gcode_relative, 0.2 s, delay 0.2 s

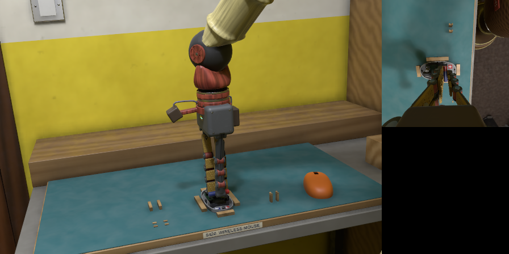R 475 203 65, 0 -1 -100, -98 18 0, 10. Camera -240 569 429, 88 -39 -28, -42 -91 -7

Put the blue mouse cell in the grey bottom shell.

G91 G1 X0.5 Y-0.2 Z-1.3 A0.2 B0.2 C-0.2 S6.9
